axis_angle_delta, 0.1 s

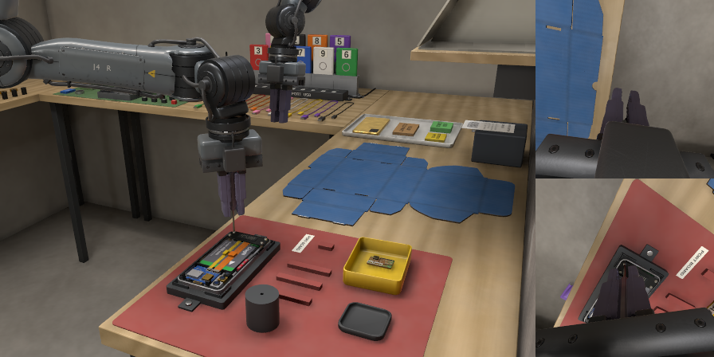R 353 -111 72, 0 0 -100, 75 66 0, 12. L 269 248 126, 0 -17 -99, -100 -1 0, 10. Base. Camera 754 -761 426, -42 83 -37, 89 45 -2

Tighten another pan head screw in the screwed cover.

right position: 0.0 0.1 -0.1; rotation: -0.01 -0.02 -1.00 27.0; gripper: 0.0
left position: 0.1 0.0 0.0; gripper: 1.0
base: 0.0 0.0 0.0
